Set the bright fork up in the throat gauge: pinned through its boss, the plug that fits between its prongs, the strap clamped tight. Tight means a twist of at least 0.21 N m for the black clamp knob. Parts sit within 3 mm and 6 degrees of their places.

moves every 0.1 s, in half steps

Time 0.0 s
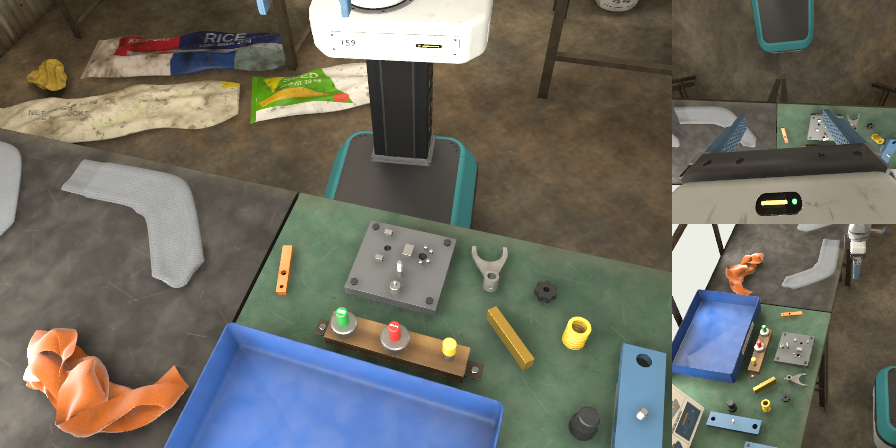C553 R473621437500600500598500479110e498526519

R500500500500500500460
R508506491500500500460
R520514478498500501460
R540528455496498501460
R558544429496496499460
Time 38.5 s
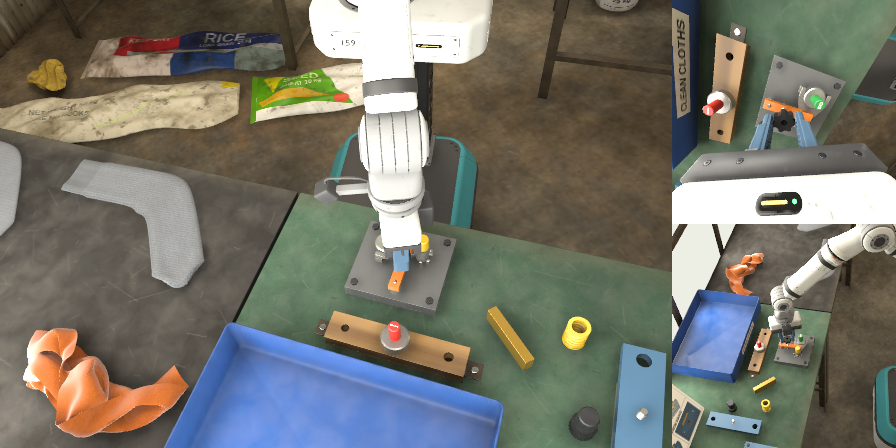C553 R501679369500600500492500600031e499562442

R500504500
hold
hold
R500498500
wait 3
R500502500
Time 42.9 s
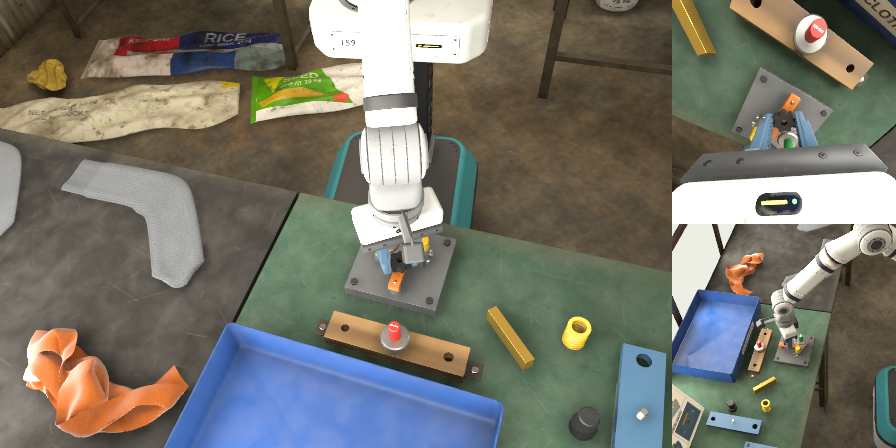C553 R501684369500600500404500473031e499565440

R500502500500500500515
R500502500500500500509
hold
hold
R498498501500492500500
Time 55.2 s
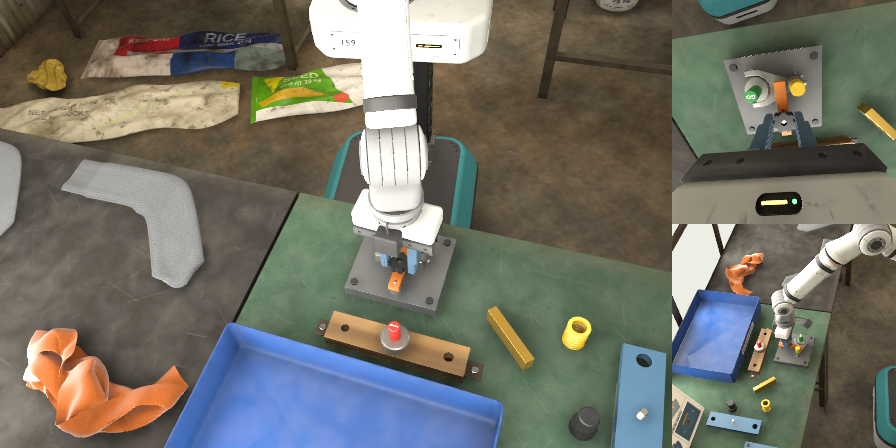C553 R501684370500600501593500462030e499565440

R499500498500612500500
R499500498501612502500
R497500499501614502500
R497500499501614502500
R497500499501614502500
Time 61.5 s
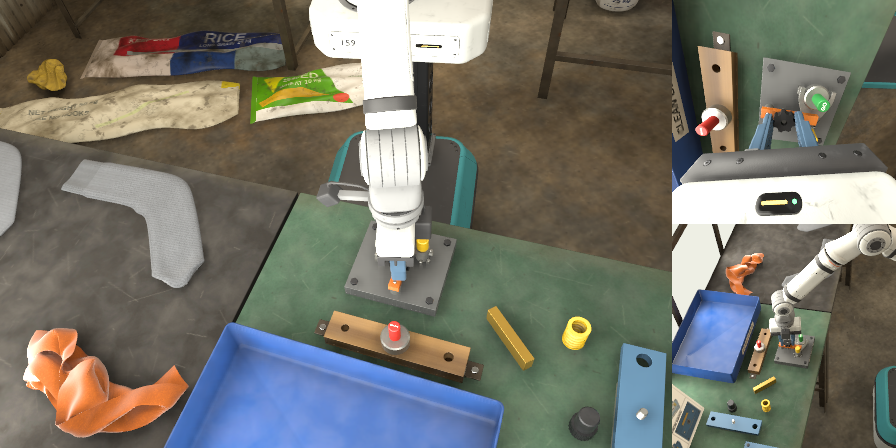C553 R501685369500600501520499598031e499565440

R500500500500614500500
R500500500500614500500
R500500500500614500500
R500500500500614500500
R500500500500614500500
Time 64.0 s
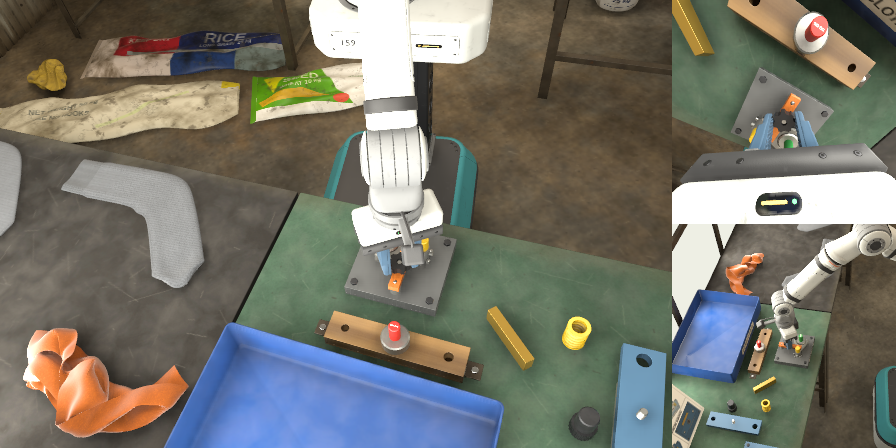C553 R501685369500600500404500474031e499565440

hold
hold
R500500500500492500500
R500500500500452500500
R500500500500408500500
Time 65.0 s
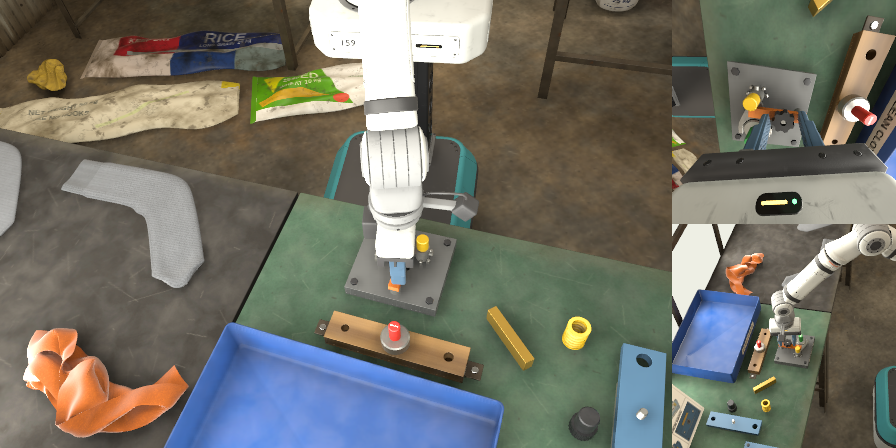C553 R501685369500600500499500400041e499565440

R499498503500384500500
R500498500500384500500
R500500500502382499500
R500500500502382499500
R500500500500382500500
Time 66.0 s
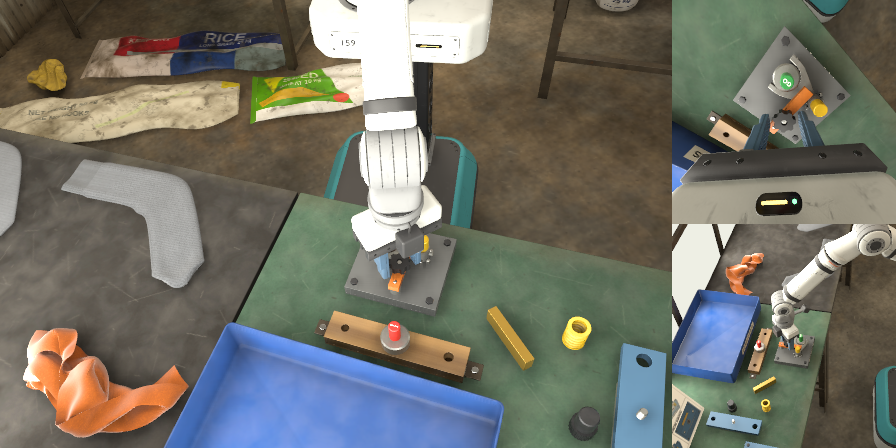C553 R501685369500600501584499553041e499565440

R500500500500384500500
R500500500500384500500
R500500500500382500500
R500498500500382500500
R500500500500382500500
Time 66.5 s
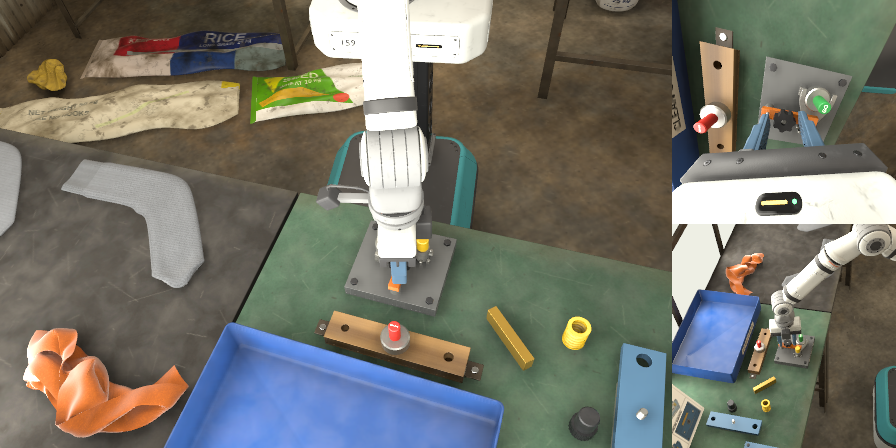C553 R501685369500600501494499600041e499566440

R500500500500382500500
R500500500500390500500
R500500500500430500500
hold
hold
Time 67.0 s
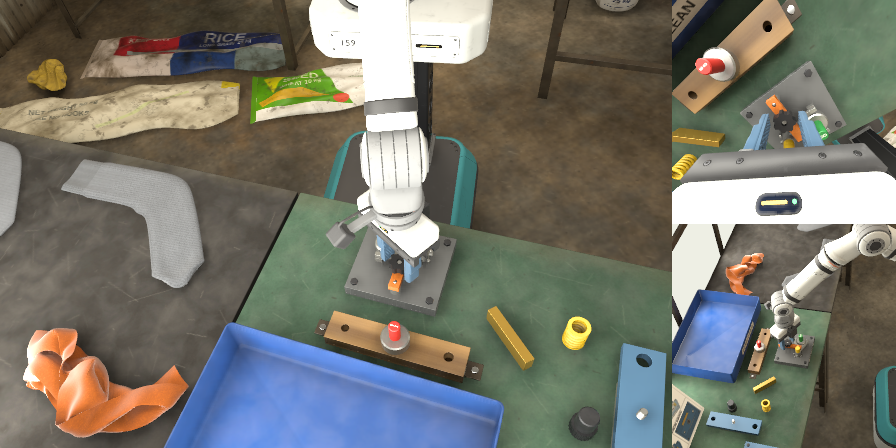C553 R501685369500600501436499577041e499566440

hold
R500498500500500500460
hold
hold
hold
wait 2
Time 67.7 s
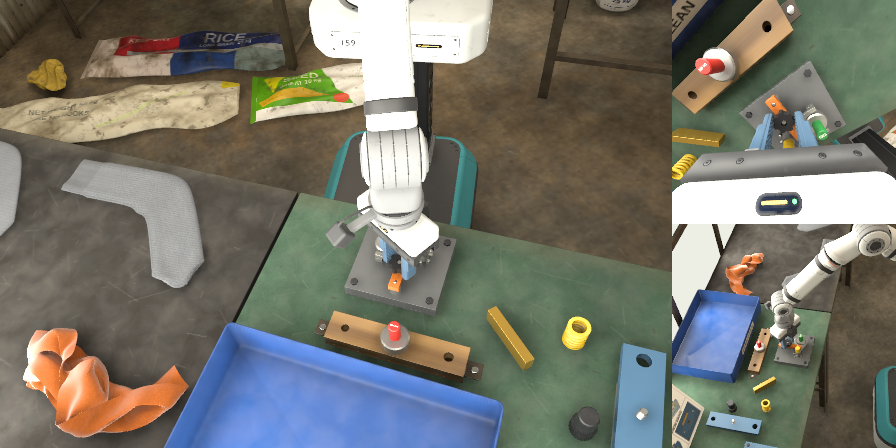C553 R501685369500600501436499577030e499566440

R500500500500524500500
R500500500500568500500
R500500500498600501500
R500500500498612501500
R500500500498612501500
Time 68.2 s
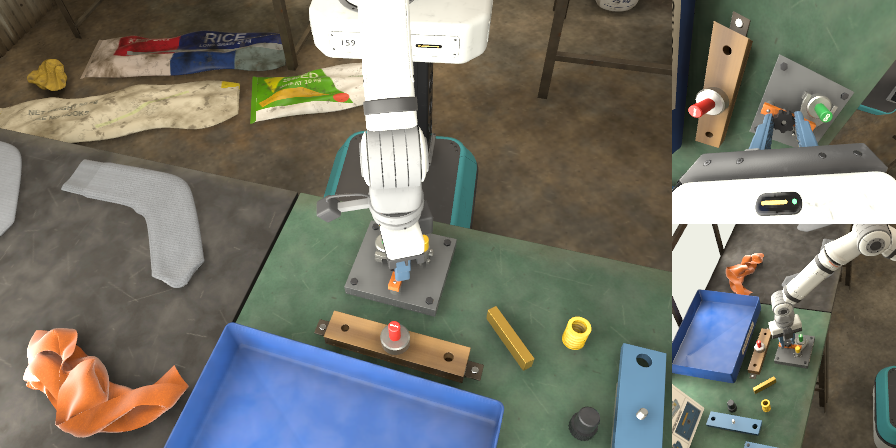C553 R501685369500600501493499600030e499566440

R500500500498612501500
R500500500498612501500
R500500500498612501500
R500500500498612501500
R499500498498612501500
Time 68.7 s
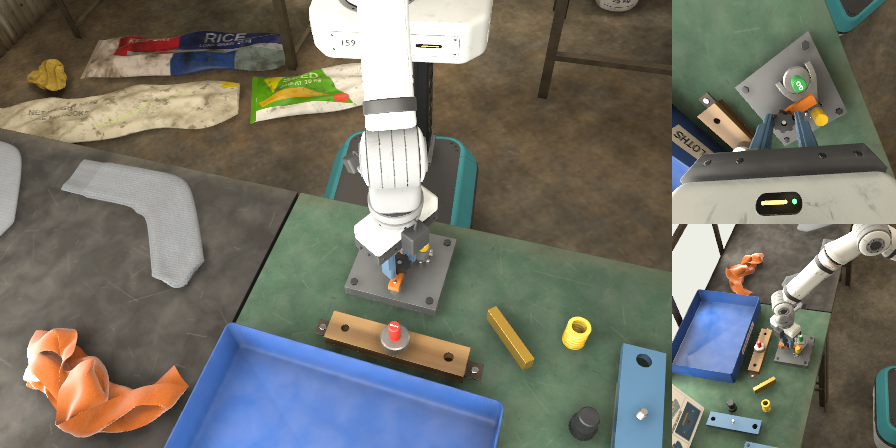C553 R501685370500600501575499566030e499565440

R499500498498612501500
R499500498498612501500
R499500498499612503500
R499500498501612502500
R499500498501612502500
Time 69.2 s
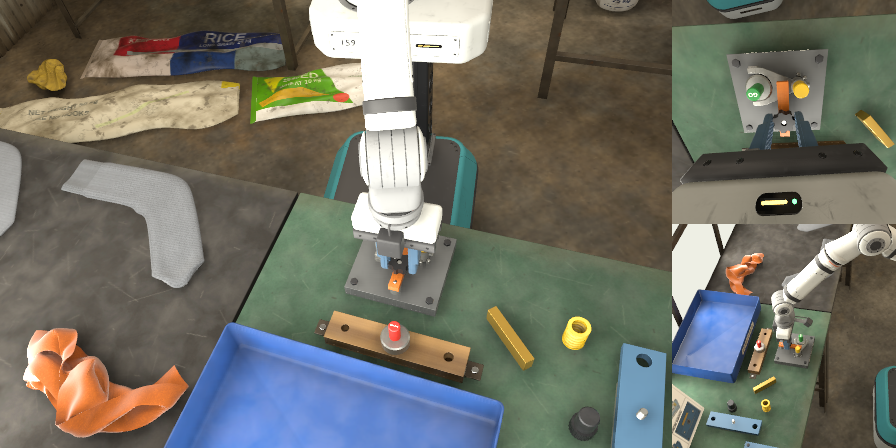C553 R501685370501600501592500461030e499566440

R499500498501612502500
R499500498499612503500
R497500499501612502500
R497500499501612502500
R497500499501612502500
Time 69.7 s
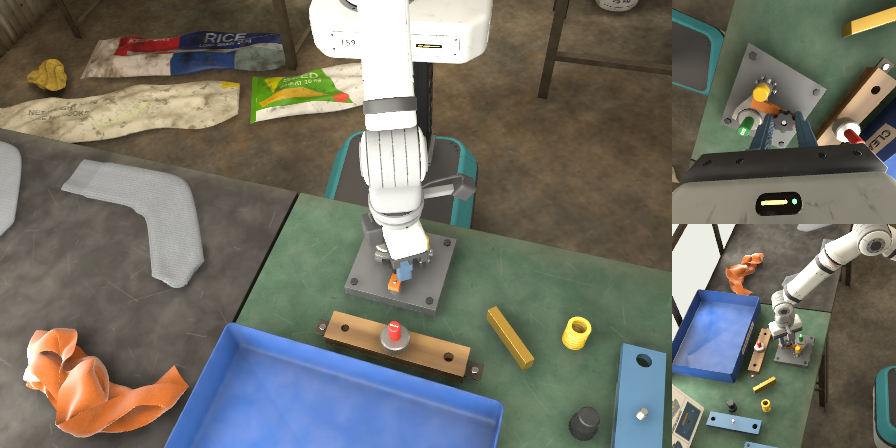C553 R501685369501600500515500401030e499565440

R497500499501610502500
R498500501501604502500
R498500501501594502500
R498500501500580500500
R498500501500566500500
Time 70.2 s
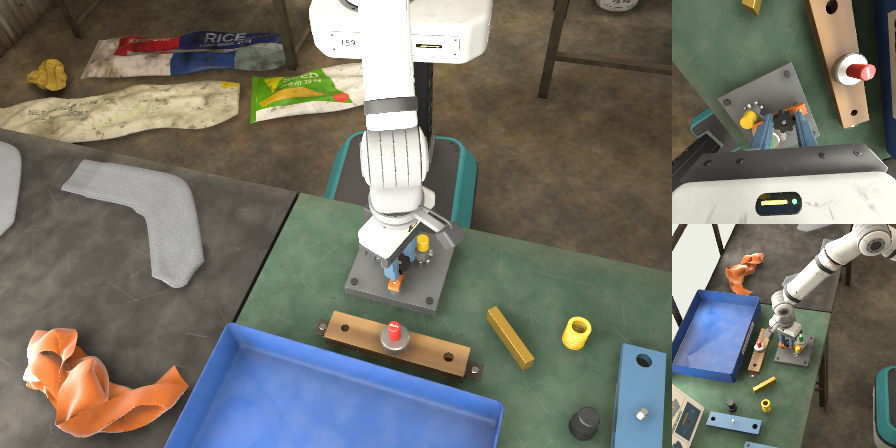C553 R501685369500600500437500422030e499565440

R498500501500552500500
R498500501500538500500
R498500501500526500500
R498500501500518500500
hold
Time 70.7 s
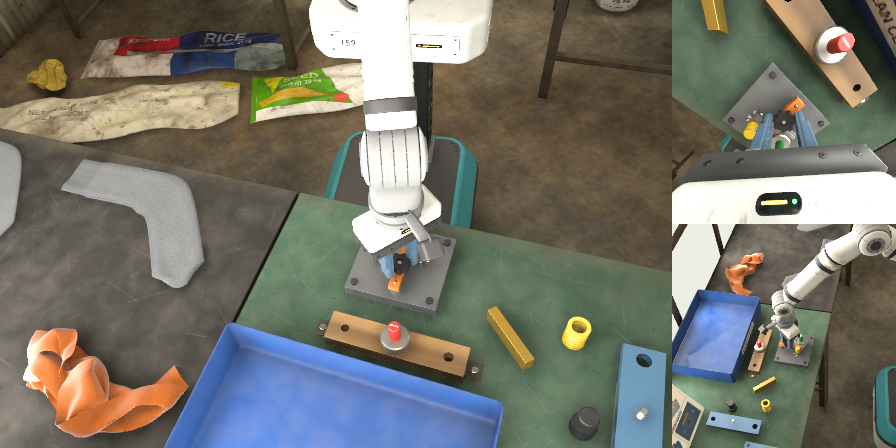C553 R501685369500600500413500450030e499565440

hold
R500500500500502500520
hold
hold
hold
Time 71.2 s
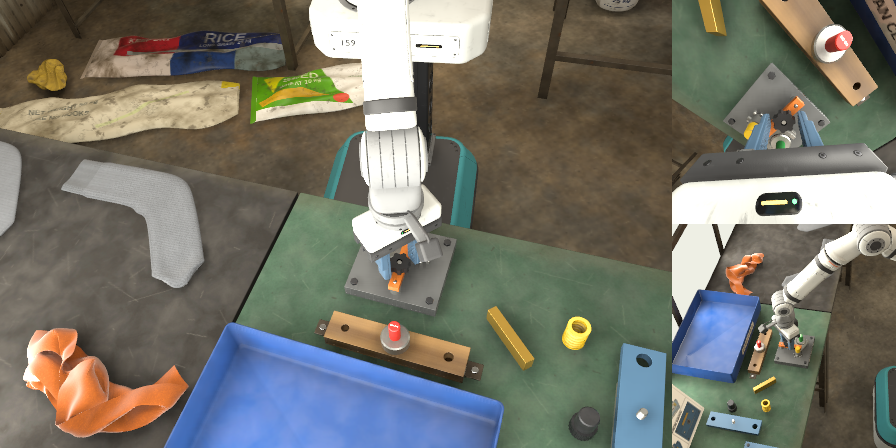C553 R501685369500600500413500451039e499565440

hold
hold
R500496500
R500482500
R500464500
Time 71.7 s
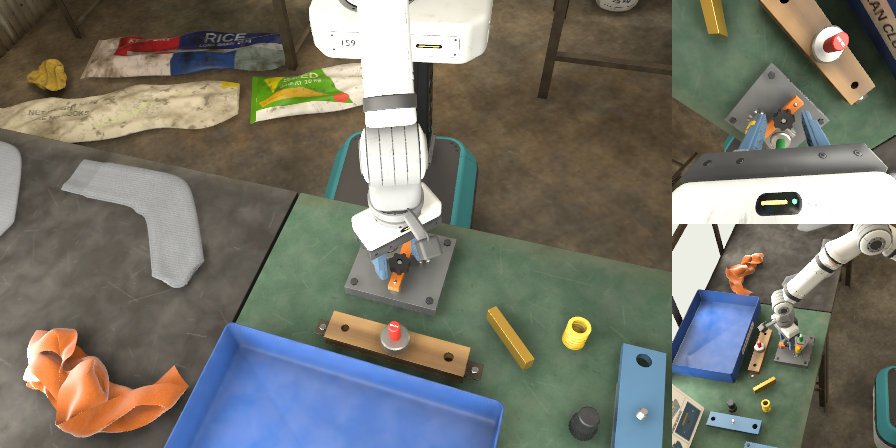C553 R501683369500600500413500452050e499565441

R500434500
R501410502
R501398502
R499402503
R500424500
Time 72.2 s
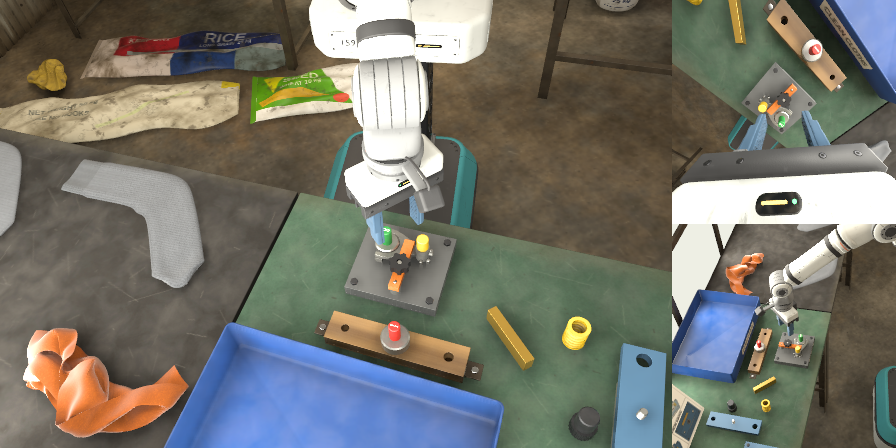C553 R501660369500600500413500451050e499555449

R500450500
R500476500
hold
hold
hold
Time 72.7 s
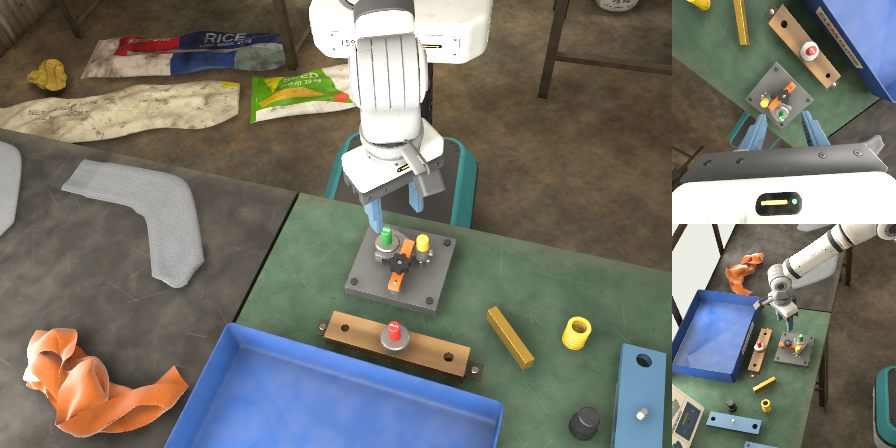C553 R501655369500600500413500451050e499553452

hold
hold
hold
hold
hold
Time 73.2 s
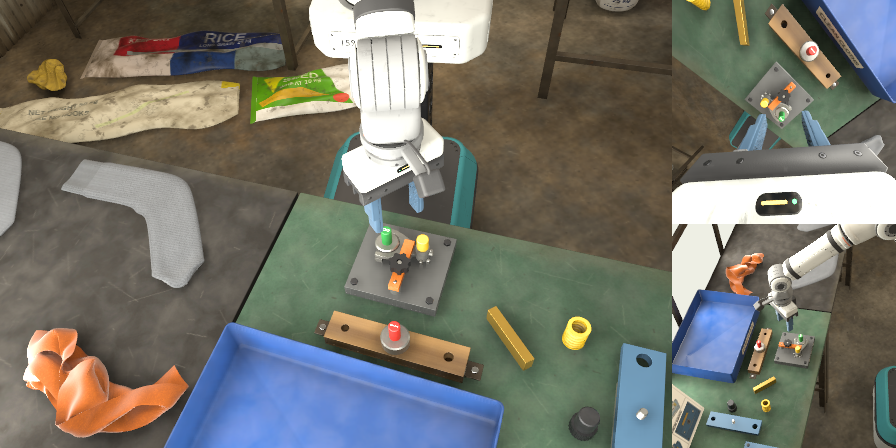C553 R501655369500600500413500451050e499553452

done
